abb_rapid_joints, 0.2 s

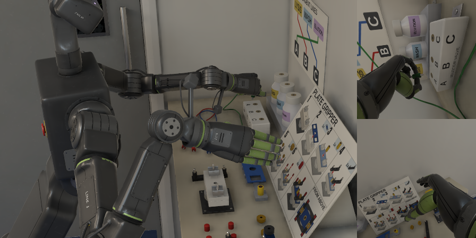R joints -21 61 68 139 -109 79 -89, 370 -392 345, 67 51 -54, 63 -77 5, 96, tips 15 -12 123, 21 106 124, 4 106 125, -13 107 122, -28 104 102. L joints 47 37 -47 87 4 -55 -5, 674 310 100, 51 65 -56, -82 56 -9, 1, tips 18 -35 106, 21 -57 107, 6 -45 63, -10 -43 56, -22 -42 51. Torso joints 443. Base. Camera -58 -1398 967, 22 86 -46, 96 -28 -6
T_ROB_R: MoveAbsJ [-21.4,61.2,68.1,139.0,-108.9,79.1,-89.4], vmax, fine, tool0;
T_ROB_R: g_MoveTo 96.0;
T_ROB_R: Set_thumb [14.9,-12.0,123.1];
T_ROB_R: Set_index [21.1,105.6,124.2];
T_ROB_R: Set_middle [3.9,106.3,125.3];
T_ROB_R: Set_ring [-12.5,106.7,121.6];
T_ROB_R: Set_little [-28.2,104.3,102.2];
T_ROB_L: MoveAbsJ [47.3,37.2,-47.0,87.0,3.6,-55.4,-5.0], vmax, fine, tool0;
T_ROB_L: g_MoveTo 1.4;
T_ROB_L: Set_thumb [17.6,-34.7,106.0];
T_ROB_L: Set_index [21.5,-57.3,107.2];
T_ROB_L: Set_middle [6.3,-44.8,62.8];
T_ROB_L: Set_ring [-9.7,-43.3,55.6];
T_ROB_L: Set_little [-22.0,-41.8,50.7];
Set_torso [442.9];
Set_base [0.0,0.0,0.0];

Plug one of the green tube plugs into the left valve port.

T_ROB_L: MoveAbsJ [46.3,36.9,-49.7,83.0,-6.3,-49.7,-6.2], vmax, fine, tool0;
T_ROB_L: g_MoveTo 0.0;
T_ROB_L: Set_thumb [19.0,-46.5,99.7];
T_ROB_L: Set_index [20.8,-47.1,101.5];
T_ROB_L: Set_middle [6.3,-44.9,62.8];
T_ROB_L: Set_ring [-9.8,-42.8,55.8];
T_ROB_L: Set_little [-21.4,-41.0,51.3];
Set_base [0.1,0.2,0.0];
